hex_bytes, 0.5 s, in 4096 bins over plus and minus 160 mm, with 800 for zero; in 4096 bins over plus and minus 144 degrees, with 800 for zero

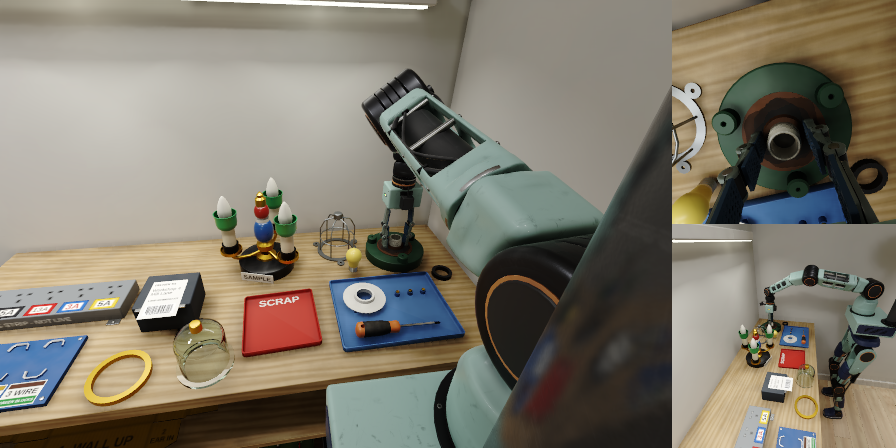R 191 525 797, 0 100 0, 99 0 17, 51. Base. Camera 580, 1 51 86, 100 -2 0

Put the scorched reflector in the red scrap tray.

7DC7CA5CA800800800A9D800800800
